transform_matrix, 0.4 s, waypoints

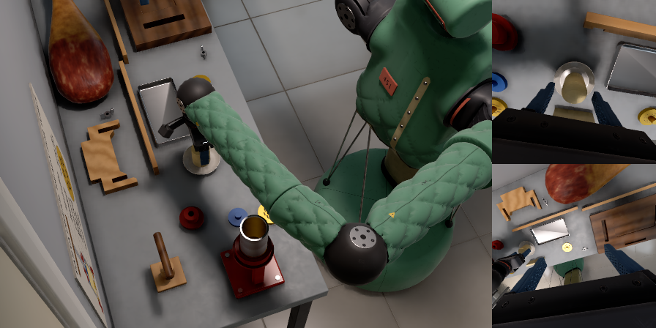R 595 -496 345, 0 0 -100, -34 -94 0, 110. L 640 -184 67, 1 0 -100, -31 -95 0, 71. Camera 1048 578 1439, -30 -41 -86, -82 57 1
right matrix: 0.941 -0.338 -0.001 0.595 -0.338 -0.941 0.003 -0.496 -0.002 -0.002 -1.000 0.345; gripper: 0.110
left matrix: 0.950 -0.314 0.007 0.640 -0.314 -0.950 0.000 -0.184 0.006 -0.002 -1.000 0.067; gripper: 0.071

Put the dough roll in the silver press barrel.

left matrix: 0.950 -0.314 0.007 0.641 -0.314 -0.950 0.000 -0.184 0.007 -0.002 -1.000 0.063
